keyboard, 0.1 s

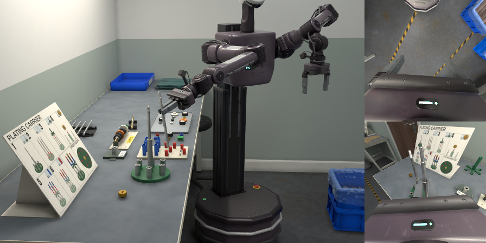R -80 429 1619, -73 37 -58, -62 0 78, 10. L 601 428 1954, 0 100 0, 91 0 42, 110. Base. Camera 659, 0 28 96, 100 1 0

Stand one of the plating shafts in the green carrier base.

R> d6 f2 s20 k1 j2 x10
